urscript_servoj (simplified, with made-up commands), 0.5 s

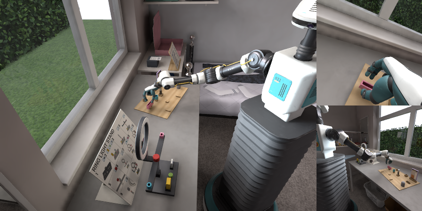R joints 13 50 65 36 -49 42, 464 -655 110, 20 16 -97, 63 -78 0, 32, tips 15 23 125, 23 70 125, 6 71 126, -10 40 66, -21 39 59. Torso joints 451. Base. Camera 866 454 1002, -31 -72 -63, -90 42 -4
servoj([0.2318, 0.8664, 1.1407, 0.6259, -0.8514, 0.7355])
rq_move(169)
set_thumb([0.015, 0.023, 0.125])
set_index([0.023, 0.070, 0.125])
set_middle([0.006, 0.071, 0.126])
set_ring([-0.010, 0.040, 0.066])
set_little([-0.021, 0.039, 0.059])
set_torso([0.451])
set_base([0.000, 0.000, 0.0000])

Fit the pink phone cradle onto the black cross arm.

servoj([0.2593, 0.8744, 1.0101, 0.7045, -0.7712, 0.6374])
set_index([0.023, 0.071, 0.125])
set_middle([0.006, 0.071, 0.125])
set_little([-0.022, 0.040, 0.059])
